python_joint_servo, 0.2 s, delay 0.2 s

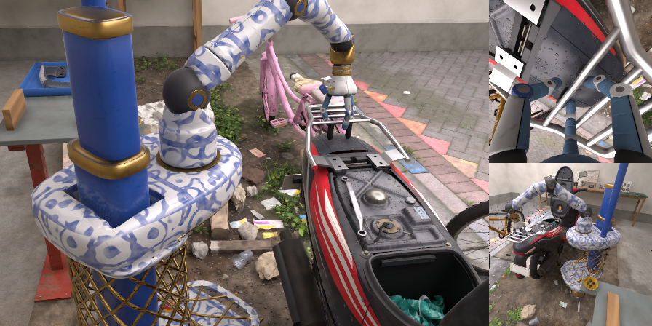R joints 16 52 14 74 -27 66 -46, 588 -133 86, -15 -21 -97, 58 77 -26, 41, tips 0 -25 147, 26 16 147, -26 16 147. Torso joints 477. Base. Camera -671 -775 705, 68 55 -49, 64 -76 3
arm.servo_j([0.285, 0.901, 0.247, 1.285, -0.465, 1.150, -0.808])
arm.gripper.move(0.041)
arm.move_thumb(0.000, -0.025, 0.147)
arm.move_index(0.026, 0.016, 0.147)
arm.move_middle(-0.026, 0.016, 0.147)
torso.move(0.477)
base.move(0.000, 0.000, 0.000)

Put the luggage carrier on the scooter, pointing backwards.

arm.servo_j([0.274, 0.865, 0.256, 1.248, -0.449, 1.222, -0.822])
arm.gripper.move(0.035)
arm.move_index(0.023, 0.011, 0.147)
arm.move_middle(-0.022, 0.012, 0.147)
